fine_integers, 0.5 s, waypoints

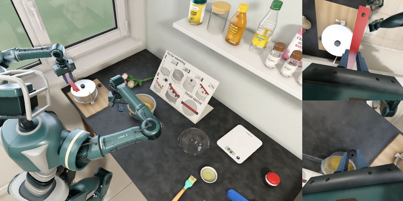R 394 -223 147, 0 0 -100, -26 96 0, 25. L 430 135 213, 1 -1 -100, -88 48 -1, 23. Base. Camera -265 -668 1091, 62 24 -75, 37 -93 1
39369,-22313,14745,4188,-31126,-64,2514,42979,13530,21333,-15989,27015,-130,2307,0,0,0

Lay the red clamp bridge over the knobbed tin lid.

39373,-22316,14745,4190,-31125,-70,0,49807,11988,18471,-16106,26944,-130,29,5,-15,-2
